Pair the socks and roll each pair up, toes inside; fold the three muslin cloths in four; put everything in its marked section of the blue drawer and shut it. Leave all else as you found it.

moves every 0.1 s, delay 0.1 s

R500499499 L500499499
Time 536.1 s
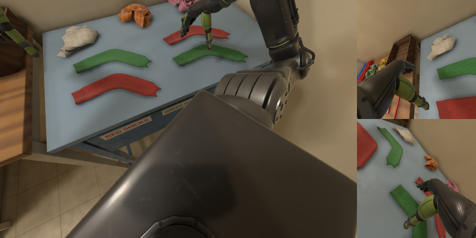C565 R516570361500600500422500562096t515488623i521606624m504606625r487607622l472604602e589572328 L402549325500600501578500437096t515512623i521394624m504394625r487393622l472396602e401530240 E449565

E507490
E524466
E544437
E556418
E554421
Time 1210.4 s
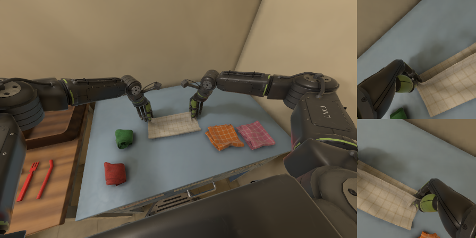C552 R520629356488587453484545588000t512546623i522549625m502550626r487547621l472549610e593558317 L464628349521589458516455412000t511450622i522451625m502448628r487453622l473451609e414545291 E485552

R499502498505500499500 L499502498504501502500
R500502498504499499500 L499501499504501501500
R500501498503499499500 L500501499503501501500
R500500498503500500500 L499501499503500501500
R500500498502500500500 L499500498502500501500
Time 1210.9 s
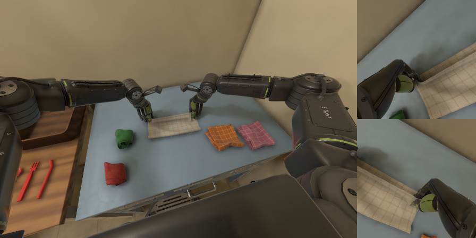C552 R520630356490590459483539590000t512546623i522549625m502550626r487547621l472549610e594558316 L464630349518591463516461409000t511450622i522451625m502448628r487453622l473451609e414544291 E485552

R500499499
hold
hold
Rt503507496i498508502m502507500r501509500l499507500
Rt499481502
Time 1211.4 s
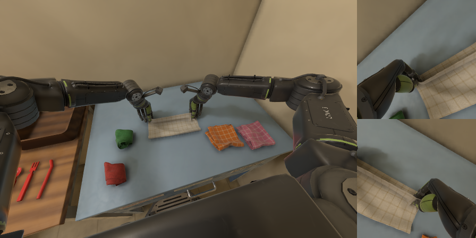C552 R520630356490591460483538591000t512546623i522549625m502550626r487547621l472549610e594558316 L464630349517592465516462409000t511450622i522451625m502448628r487453622l473451609e413543291 E485552

Rt499480502i498508502r501509500l499507500
Rt497478501i499508501r500510500l500508500 L500499499
Rt497483499i500508501r499510500l500509500
Rt498489499i501508501l501510500
Ri501508501
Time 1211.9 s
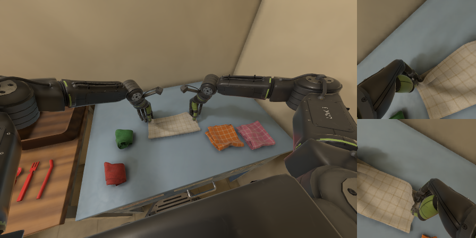C552 R520630356490591460483538591024t509519624i520561628m504557626r488564621l472564610e594558316 L464630349517592465516462409000t511450622i522451625m502448628r487453622l473451609e414543291 E485552

Ri501508501
Ri500509501
Ri500509501
Ri500508500
Ri500508500
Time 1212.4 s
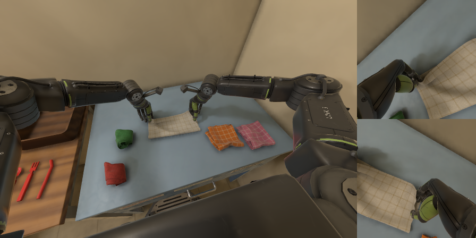C552 R520630356490591460483538591032t509517624i521571629m504557626r487565621l472567610e594558316 L464630349517592465516462409000t511450622i522451625m502448628r487453622l473451609e414543291 E485552

Ri500508500
hold
Ri501509500
Ri501508499 Lt506478488i497513494m502505496r501492500l499495500
R499499499i501508499 Lt500514502i498492502m502492500r501491500l499493500
Ri500508499 Lt500521503i499492502r501491500l500493500
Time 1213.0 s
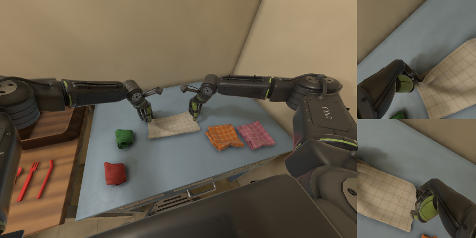C552 R520630356490591460483538591035t509517624i521578629m504557626r487565621l472567610e594558316 L464630349517592465516462409000t511450621i521450626m502447628r487451622l472450609e414543291 E485552

Ri500509499 Lt502522503i501492502m502498498r500491499l500491500
Lt500525502i501492501m501502497r499490500l500490500
Li500492501l500490500
Ri501508499 Li500492501
Ri501508499 Li500492500r500499500
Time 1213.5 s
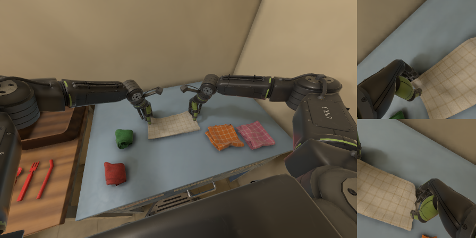C552 R520630357490591460483538591037t509517624i521580629m504557626r487565621l472567610e594558316 L464630349517592465516462409025t509480624i520437628m504443625r487435622l472435609e414543291 E485552

Ri501508499 Li501492500
Ri500509499 Li501492500
Li501492499
Li500493499
Ri500508499 Li500496499
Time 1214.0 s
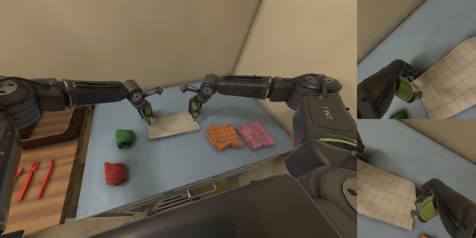C552 R520630357489591460483538591038t509517624i521582629m504557626r487565621l472567610e594558316 L464630350517592465516462409033t509483624i521427628m504443625r487435622l472433609e414544291 E485552

R500500499i501508499 Li500501499
R500496501i501508499 L498495501i500504498
R500491503i500508498 L497490503
R499487505i500507499 L496486505i500501499
R499486505 L497486504
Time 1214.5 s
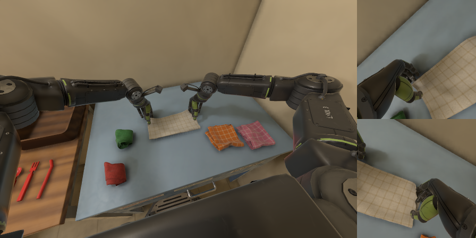C552 R520628357490591460483538591041t509517624i522588629m504557626r487565621l472567610e594557316 L464628350517592465516462409033t508483624i521427625m504443625r487435622l472433609e413543291 E485552

R499486505 L497487504
R499487505i500501499 L497487504
R499491503i500499500 L497491502
Ri500497500
Ri500493500
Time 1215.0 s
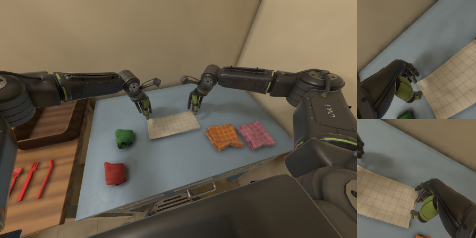C552 R520622360490591460483538591043t509517624i522592628m504557626r487565621l472567610e593555317 L462622353517592465516462409033t508483624i521426625m504443625r487435622l472433609e413541290 E485552

L500499499
Ri500494500
Rt506498501i499492498m500512500r500513501l500513500 Lt507498500m500489500r500491500l500490500
R499498499501499500500m500517500 L499499498500501500500t507509500i500488500m500476500r500481500l499479500
R499498498501498500500m500514499r500511500 L498498498t505522500i500476500m500463500r500471500l499473497
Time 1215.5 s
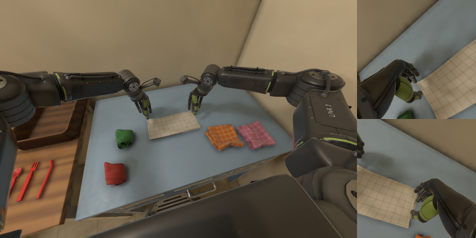C552 R520622360490591460483538591039t510517624i521582627m504559626r487568621l472570610e593555317 L462622353517592465516462409034t510483624i521426625m504441625r487433622l472431609e413541290 E485552

R498497498501495499500t502500500m500512499 L498496497500503500500t502523500i500477501m500470501r501477501l499476495e500495499
R496495497502493499500 L497494497501505501500t500517499m500478499r500484499l501486495e499496499
R495494497502491500500l500501500 L497494496501506501500i500493499r500490499e497498498
R494494496503489500500 L496493495501507501500t500503500l501498499
R493493496504486499500 L495491495501509501500
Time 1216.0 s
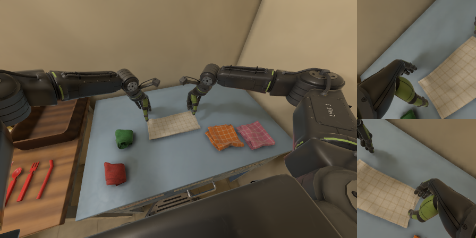C552 R519621360495592462472535589048t515515624i521578626m504579625r487579622l472580610e593555317 L461620352513593464509463407094t515508624i521399626m504398625r487399621l472399604e412539289 E485552

R493492495504484499500e497495502 L495490495501510501500
R492492494504484499500e497494502 L494490494501511501500
R492492494504483500500 L494490493501511501500
R492493494504483500500 L494491492501511501500
R491494494504484500500 L493490493502512501500
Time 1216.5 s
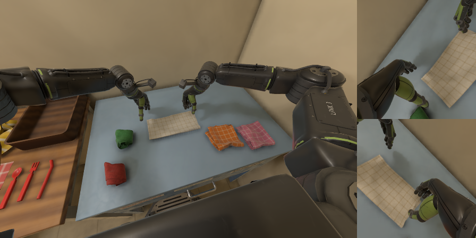C552 R516617358507595469447529579048t515515624i521578626m504579625r487579622l472581610e592553318 L458616349504593465491465407096t515509624i521398625m504398625r487397621l472398604e407537287 E485552

R490495493504483501500 L493491492502512501500
R491497493504483502500 L493492491502512500500
R491498493504483502500 L493493490502513500500
R491498492504484502500 L492494490502513500500
R490499492504483502500 L492494489502513500500e489497491
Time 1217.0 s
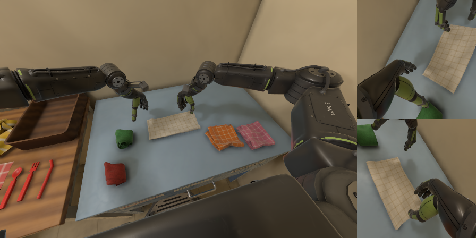C552 R511616355513597479426523563048t515515624i521578626m504579625r487579622l472581610e591554318 L455612346496595468472468409096t515509624i521398625m504398625r487397621l472398604e402536283 E485552

R491500492503483503500 L492494489502512500500
R490500492503484503500 L492494489503512500500
R491500492503484503500e496502502 L492494489503513500500
R490500492503483503500e496502502 L492494489502514499500
R491500493504483503500e496502502 L491495488502514499500
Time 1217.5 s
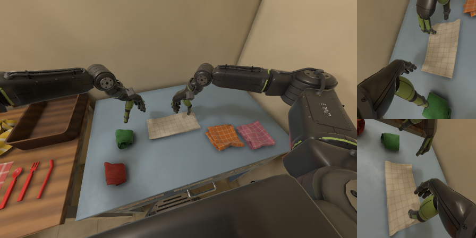C552 R506617352513599490409516537048t515515624i521578626m504579625r487579622l472581610e590555319 L450609341488596475451473417096t515509624i521398625m504398625r487397621l472398604e396535278 E485552

R491501493503483503500e495506502 L491496488502513499500
R491502492502484503500e495508502 L492495488502514499500
R491505492502484504500e495507502 L491495487503515498500
R491505493501484504500e492509503 L490496485503515497500
R491506494500484504500e491511503 L490497485502515497500
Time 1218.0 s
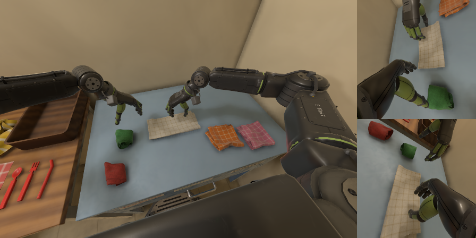C552 R501618349509600499401509507048t515515624i521578626m504579625r487579622l472581610e588558320 L445607335484597484430478432096t515509624i521398625m504398625r487397621l472398604e388537271 E485552

R491509494500484504500 L491498485502516497500
R492511494500486504500 L490498485502517496500
R493511495500488504500 L490498485502516496500
R495512495500491503500 L491500486502515496500
R496511496500493502500 L493500488501513497500
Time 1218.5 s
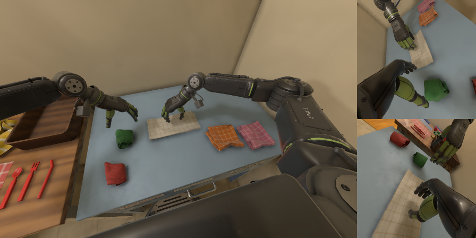C552 R496624346502600500402502480048t515515624i521578626m504579625r487579622l472581610e584564321 L440606328487599493412486455096t515509624i521398625m504398625r487397621l472398604e381542262 E485552

R497510497500495501500 L494500490501510497500
R498509498500497501500 L496500492501508498500
R499506498 L497500494501506498500
R500504499 L499500496500504499500
L499500497
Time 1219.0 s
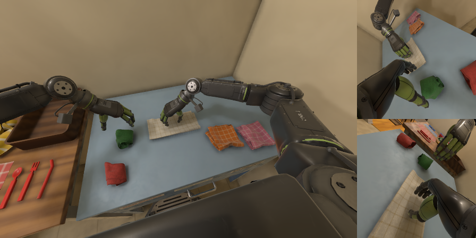C552 R495630345500600500404500472048t515515624i521578626m504579625r487579622l472581610e582569321 L437607323491600498404491472096t515509624i521398625m504398625r487397621l472398604e378546258 E485552

hold
hold
L501499499
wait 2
R501499499
L502499500
R501499499
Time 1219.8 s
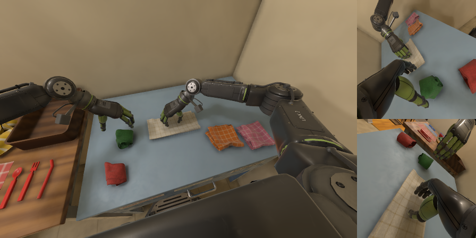C552 R495630345500600500404500472048t515515624i521578626m504579625r487579622l472581610e582569321 L437607323492600497404491473096t515509624i521398625m504398625r487397621l472398604e378547258 E485552

L501499499
hold
hold
R501501499
R502506500
R502508500
